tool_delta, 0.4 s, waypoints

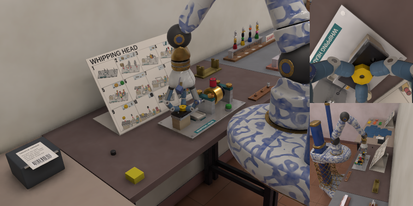R 48 512 959, 0 100 1, -79 -1 62, 25, tips 0 -19 133, 19 11 133, -18 11 133. Base. Camera 581, -4 45 89, 100 9 0

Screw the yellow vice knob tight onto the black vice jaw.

R501499500500500501483t500506495i489493492m511494492 B500500500
